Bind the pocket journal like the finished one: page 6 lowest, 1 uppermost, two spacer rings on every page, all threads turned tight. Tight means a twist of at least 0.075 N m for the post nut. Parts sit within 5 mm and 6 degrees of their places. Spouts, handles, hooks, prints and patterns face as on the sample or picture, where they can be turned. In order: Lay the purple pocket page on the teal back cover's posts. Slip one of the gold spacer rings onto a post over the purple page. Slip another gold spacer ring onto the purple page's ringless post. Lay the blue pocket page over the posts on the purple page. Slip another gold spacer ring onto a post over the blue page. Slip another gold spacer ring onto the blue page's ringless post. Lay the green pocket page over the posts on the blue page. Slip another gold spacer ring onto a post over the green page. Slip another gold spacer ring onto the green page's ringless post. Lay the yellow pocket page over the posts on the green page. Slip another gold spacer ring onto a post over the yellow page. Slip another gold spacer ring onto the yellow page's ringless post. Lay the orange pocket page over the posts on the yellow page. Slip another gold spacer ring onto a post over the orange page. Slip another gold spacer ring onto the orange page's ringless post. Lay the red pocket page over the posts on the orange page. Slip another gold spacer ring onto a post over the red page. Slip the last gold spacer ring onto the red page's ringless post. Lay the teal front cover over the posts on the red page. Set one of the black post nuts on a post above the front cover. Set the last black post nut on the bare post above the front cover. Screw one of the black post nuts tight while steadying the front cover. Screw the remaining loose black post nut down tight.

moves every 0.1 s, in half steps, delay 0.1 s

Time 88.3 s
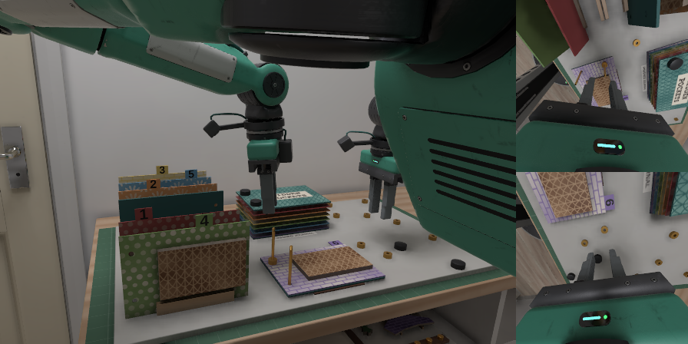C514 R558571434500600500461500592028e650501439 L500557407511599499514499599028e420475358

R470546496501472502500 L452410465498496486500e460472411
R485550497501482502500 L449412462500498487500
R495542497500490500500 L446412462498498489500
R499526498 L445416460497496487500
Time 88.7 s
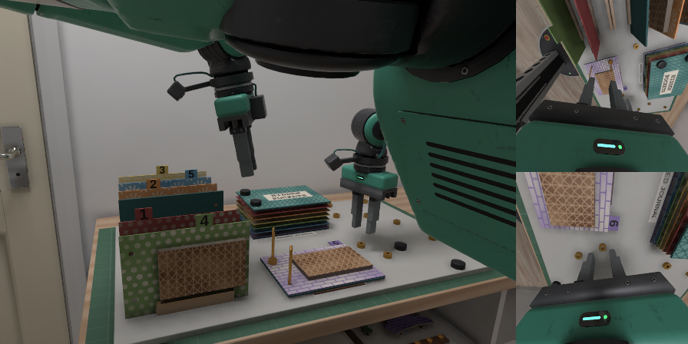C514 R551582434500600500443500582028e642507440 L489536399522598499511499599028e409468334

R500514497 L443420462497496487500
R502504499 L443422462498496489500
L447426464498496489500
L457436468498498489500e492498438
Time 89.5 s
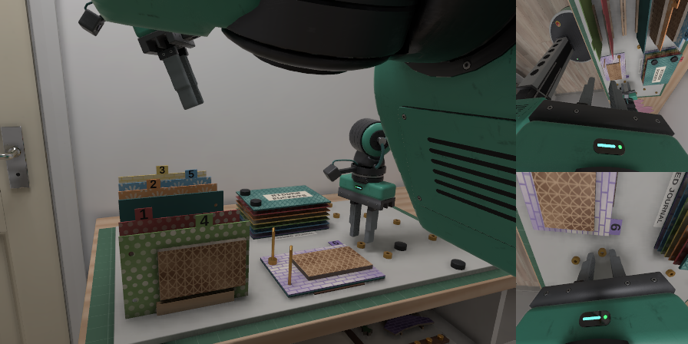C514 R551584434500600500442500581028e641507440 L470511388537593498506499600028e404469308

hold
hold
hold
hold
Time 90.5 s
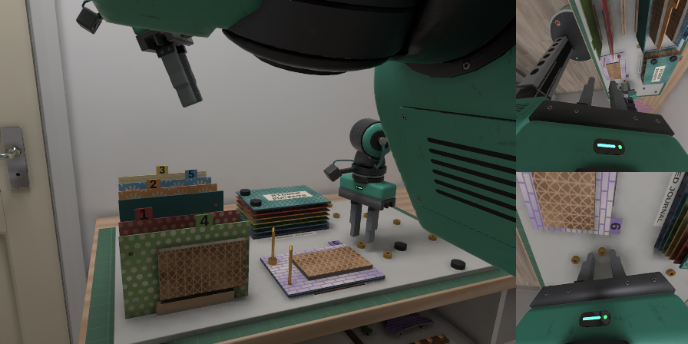C514 R551584434500600500442500581028e642507440 L471511388537593498506499600028e404468308

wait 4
R503502497
R504506499
R503510500
R503510500
R502510499
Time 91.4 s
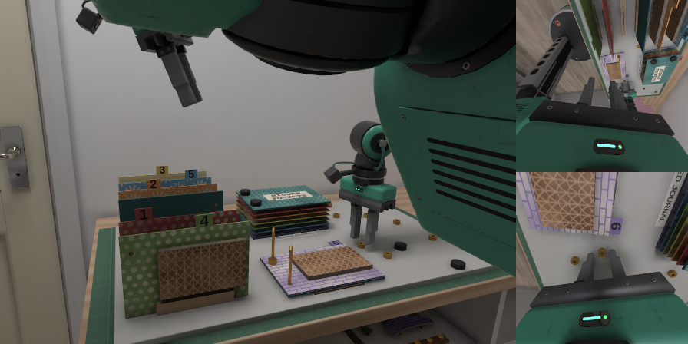C514 R552586434500600500442500581028e642508440 L471511388537593498506499600028e404468308

R502510499
R503510497
R503510497
R503510500
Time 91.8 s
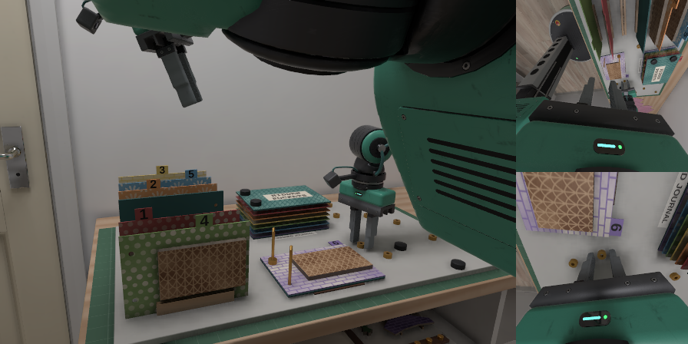C514 R552588434500600500442500581028e642509440 L471511388537593498506499600028e404468308

R503510500
R502498499
hold
hold
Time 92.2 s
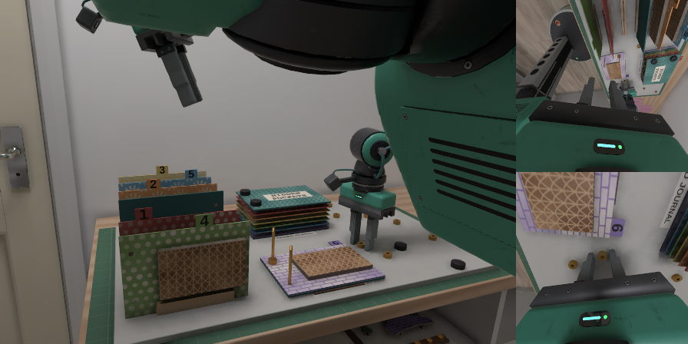C514 R552589434500600500442500581028e642510440 L471511387537593498506499600028e404468308

hold
hold
hold
hold
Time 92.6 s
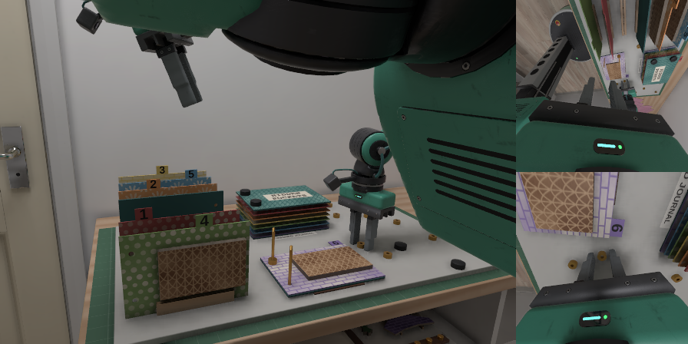C514 R552589434500600500442500581028e641510440 L471511388537593498506499600028e404468308

hold
R502500499
hold
R500500497
R500500497500500500484
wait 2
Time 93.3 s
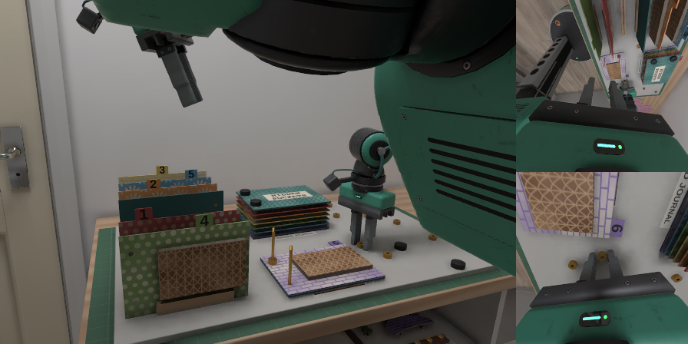C514 R552589434500600500442500581016e641510440 L471511388537593498506499600028e404468308

hold
R502498499
R502486499
R500472497500502500500
R492460488500510500500
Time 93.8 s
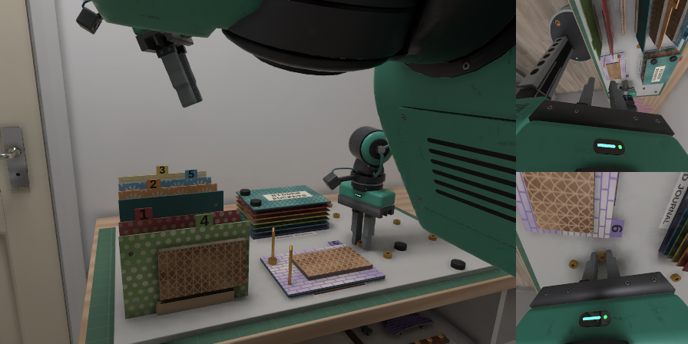C514 R551587434500600500442500582016e641509440 L471511388537593498506499600028e404468308

R483458475500520500500
R473458465500528500500
R469462461500534500500
R466468458500538500500
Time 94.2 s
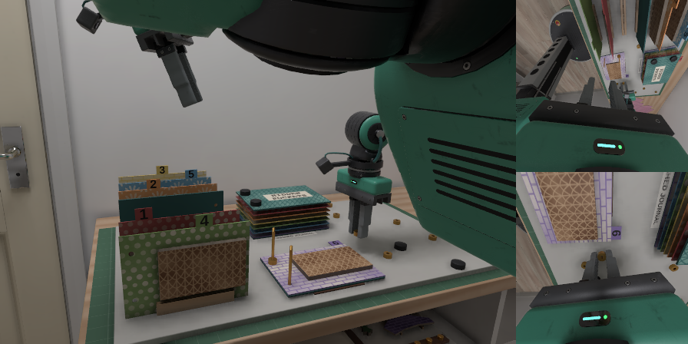C514 R546578428500600500459500591016e637508441 L471511388537593498506499600028e404468308

R466470458500538500500
R465472456500538500500
R464474455500538500500
R464476455500538500500
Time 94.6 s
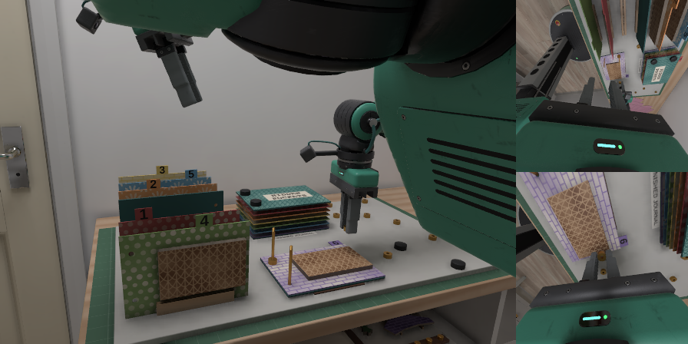C514 R538573419500600500485500599016e628509442 L471511388537593498506499600028e404468308

R462476453500538500500
R464476455500538500500
R464476452500538500500
R465478453500538500500
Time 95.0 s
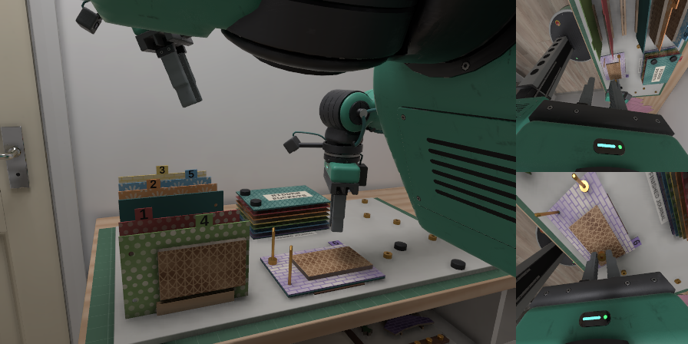C514 R530568410500600500513500599016e618511441 L470511388537593498506499600028e404468308

R462478453500538500500
R464480455499538498500
R462480453499538498500
R462484453500538500500
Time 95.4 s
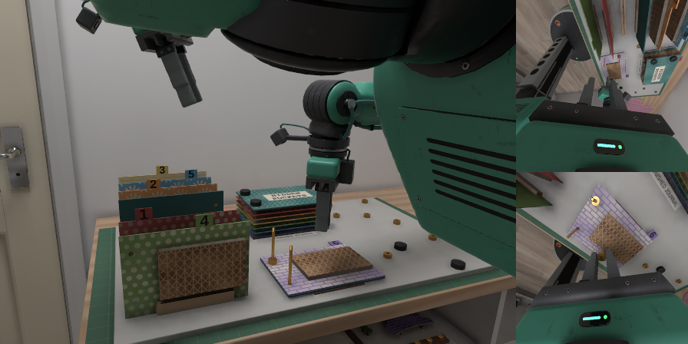C514 R521564401500600499539500592016e606513440 L470511388537593498506499600028e404468308

R462486453501538502500
R464494455501534502500
R469502458500530500500
R481512472500520500500
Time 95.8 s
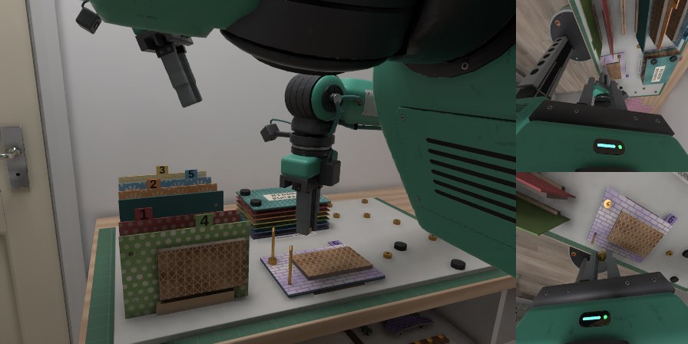C514 R513563392500600500561500580016e595516436 L470511388537593498506499600028e404468308

R491516487500510500500
R500512497
hold
hold
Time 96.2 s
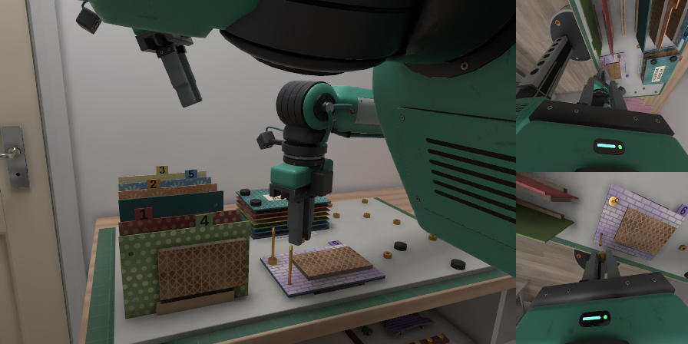C514 R512566390500600500564500577016e593518435 L471511388537593498506499600028e404468308

hold
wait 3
R500498500
R498500501
R495502504
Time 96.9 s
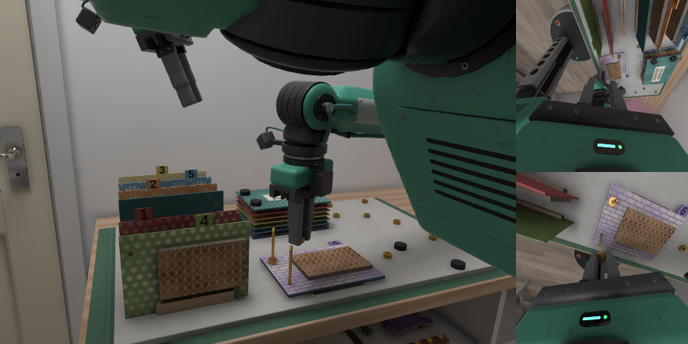C514 R512566390500600500564500577016e593518435 L470511388537593498506499600028e404468308

R494504505
R494504505
R494502505
R495502504
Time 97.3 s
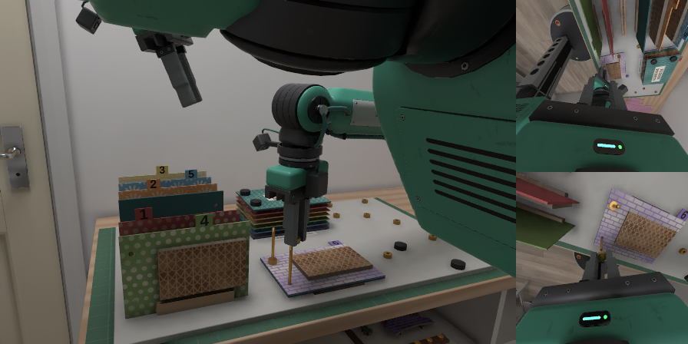C514 R510567391500600500564500577016e592518435 L470511388537593498506499600028e404468308

R495504504
R497506503
R498508501
R500510500
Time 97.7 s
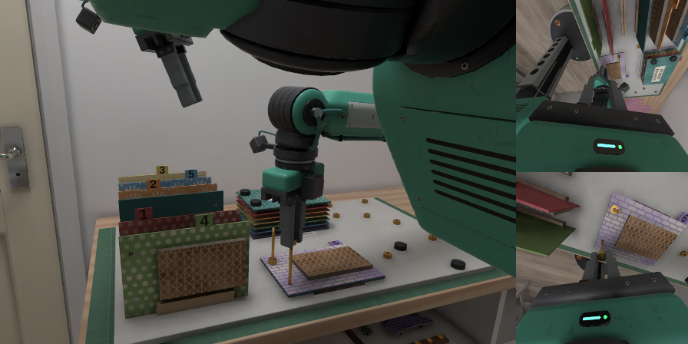C514 R509568392500600500564500577016e592519434 L470511388537593498506499600028e404468308

R502510499
R503510500
R503498500
hold
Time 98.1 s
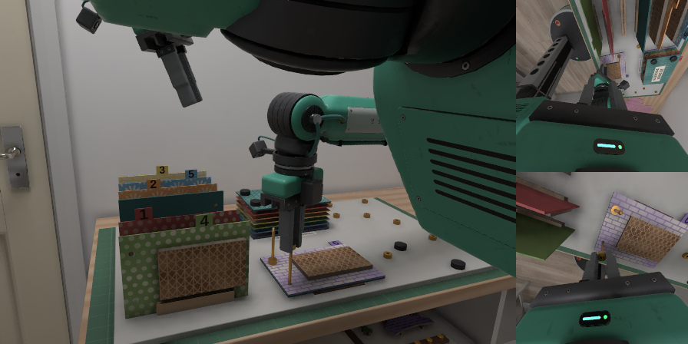C514 R509570393500600500564500577016e592519434 L471511388537593498506499600028e404468308

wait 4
R503498497
hold
R503500497
R504500499
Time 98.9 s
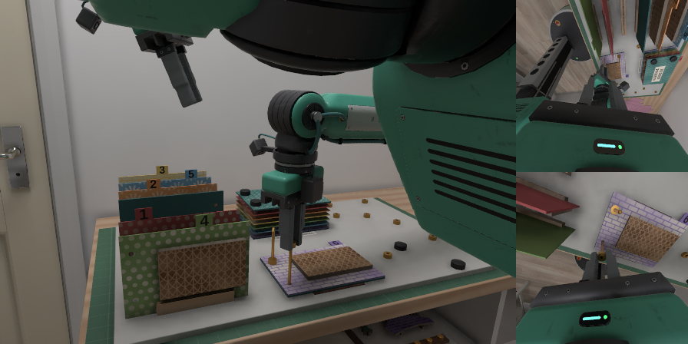C514 R509569392500600500564500577016e592519434 L470511388537593498506499600028e404468308

R504500502
R501498502
hold
R499498498
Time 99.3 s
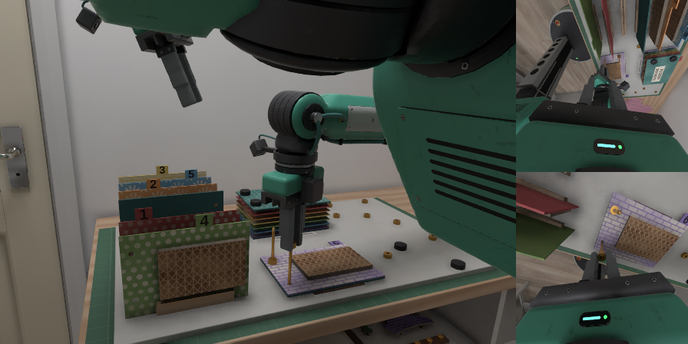C514 R509569393500600500564500577016e592519434 L470511388537593498506499600028e404468308

hold
R500498497
R503498495
R505498496
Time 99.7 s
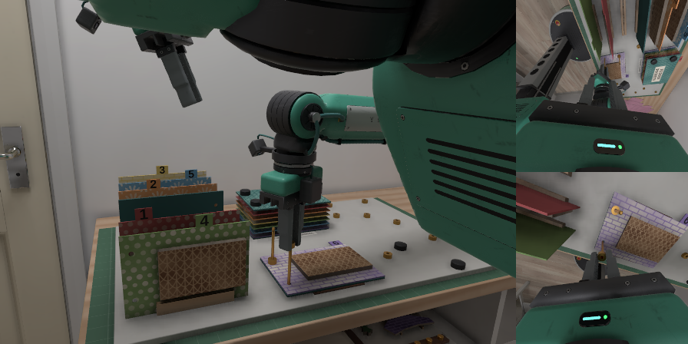C514 R508569392500600500564500577016e592519434 L470511388537593498506499600028e404468308

R506500498
R504502499
R504506499
R503508500
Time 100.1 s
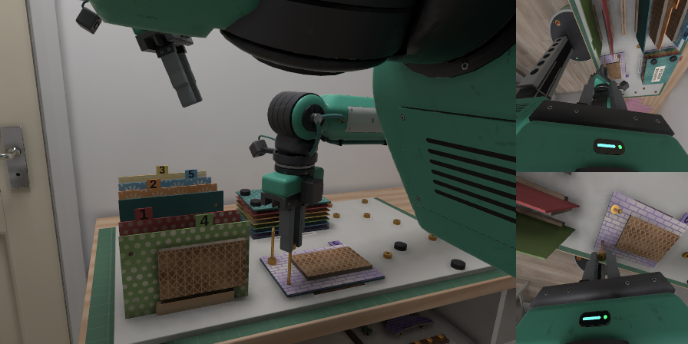C514 R509570392500600500564500577016e592519434 L470511388537593498506499600028e404468308

R503510500
R503508500
R503506500
hold
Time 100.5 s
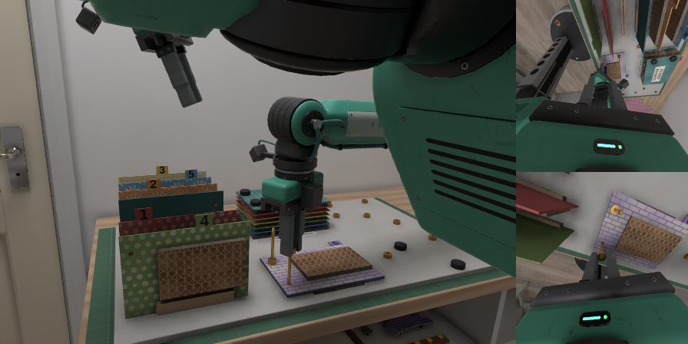C514 R509572393500600500564500577016e592520434 L470511388537593498506499600028e404468308

hold
hold
R502508499
R502522499
R503536497
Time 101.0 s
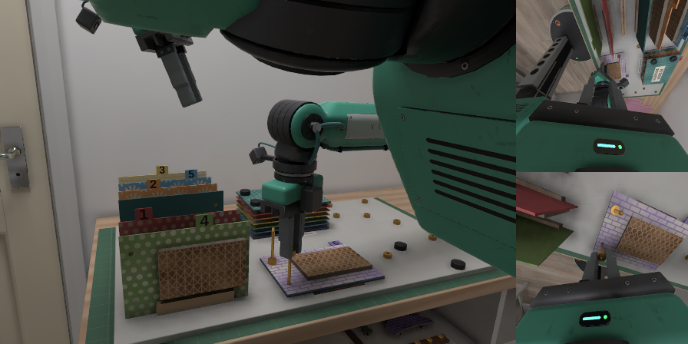C514 R509575393500600500564500577016e592521433 L470511388537593498506499600028e404468308

R503542497
R503546497
R502544499
R502532499
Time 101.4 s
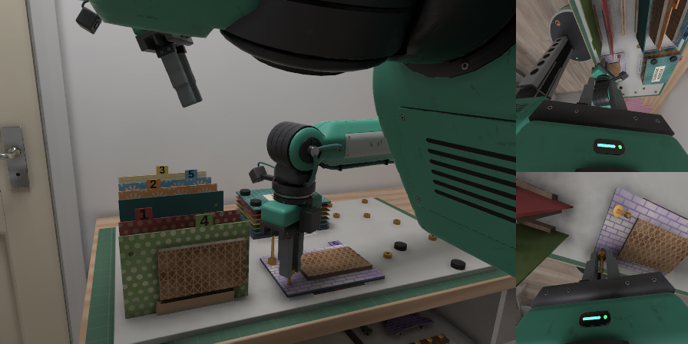C514 R509583393500600500564500577016e593525432 L470511388537593498506499600028e404468308

R502520499500500500512
hold
hold
hold
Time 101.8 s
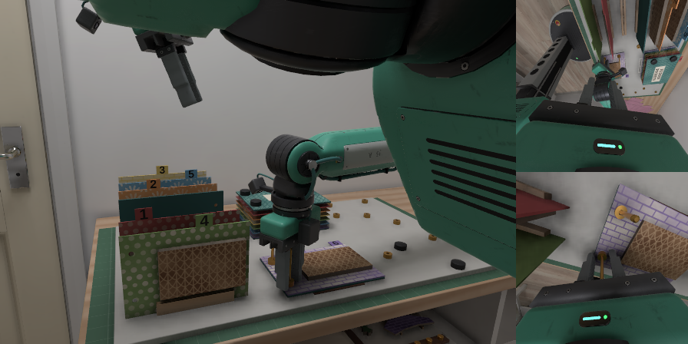C514 R509587392500600500564500577028e593527431 L470511388537593498506499600028e404468308

R503496500
R503482500
R502464499
R502440499
R504424499
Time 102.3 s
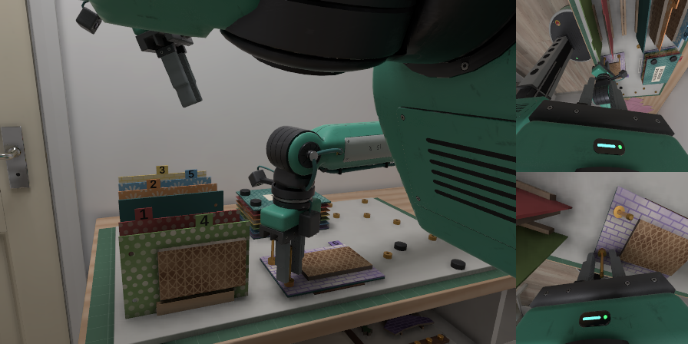C514 R509582393500600500564500577028e593525432 L470511388537593498506499600028e404468308

R501424502501496507500
R497436508502490511500
R488450523503484519500
R482460537504480526503
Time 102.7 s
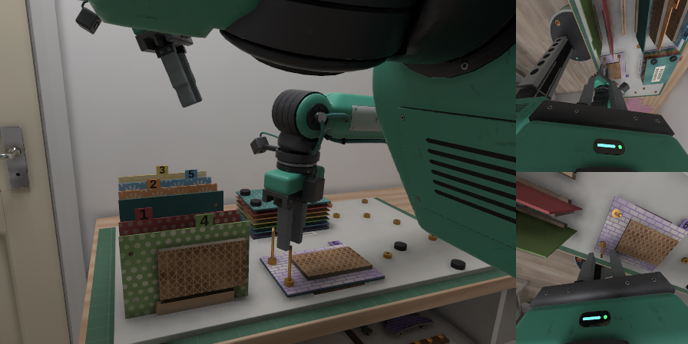C514 R508568394494600501560503580028e594519435 L470511388537593498506499600028e404468308

R477472547506478529500
R475478551505476530500
R472484553505476530500
R472490553505478530500
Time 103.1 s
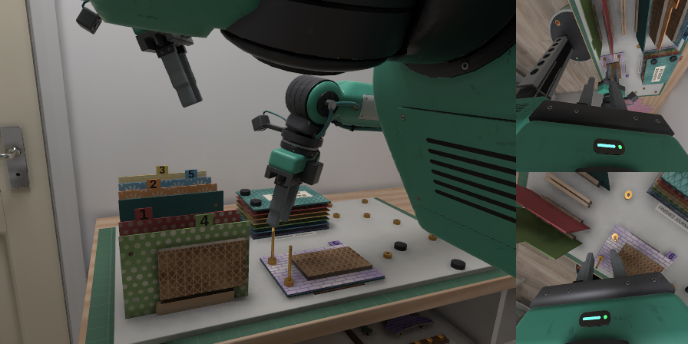C514 R503562404474597502545510589031e601516438 L471511388537593498506499600028e404468308

R473492552505478530500
R473492552505478530500
R473492552506476532500
R473494552506476532500
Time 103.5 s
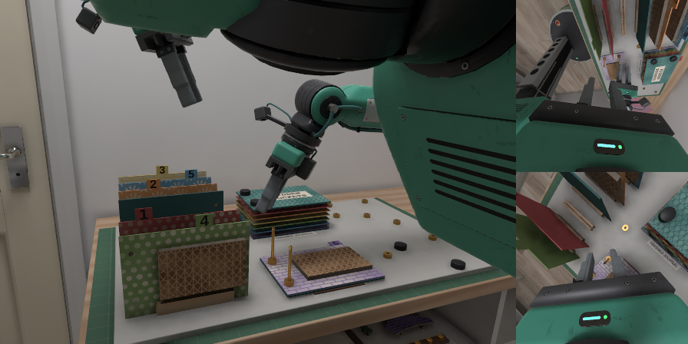C514 R496561416452588499524514596031e613518439 L470511388537593498506499600028e404468308

R475494551505478530500
R475494553505478530500
R475494551505478530500
R473494552505476530500e516510497
